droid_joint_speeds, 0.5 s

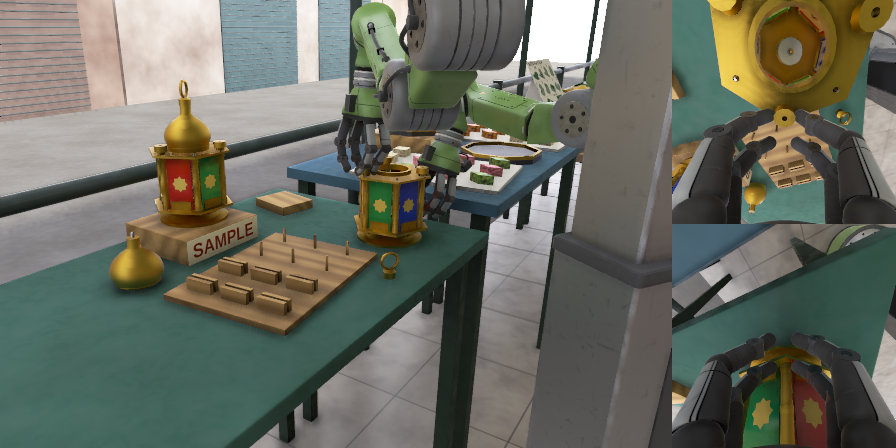R joints -8 11 9 76 161 119 -40, 491 -45 42, -7 37 -93, -98 -18 0, 16, tips 19 -16 146, 18 16 147, -18 17 147, -18 -16 146. L joints -14 -15 60 68 107 156 141, 456 127 164, -3 11 -99, -96 -27 0, 20, tips 18 18 147, 18 -18 146, -18 -17 146, -18 16 146. Torso joints 801. Base. Camera -495 582 422, 87 -37 -34, -39 -92 0

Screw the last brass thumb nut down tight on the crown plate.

[0.00, 0.01, -0.01, 0.01, 0.00, 0.00, 0.00, 0.87, 0.000, 0.000, 0.000, 0.000, 0.000, 0.000, 0.000, 0.000, 0.000, 0.000, 0.000, 0.000, 0.00, -0.14, 0.13, 0.00, 0.45, -0.53, -1.48, 0.99, 0.000, -0.052, -0.031, 0.000, 0.075, -0.046, 0.000, 0.076, -0.046, 0.000, -0.076, -0.046, 0.000, 0.000, 0.000, 0.000]
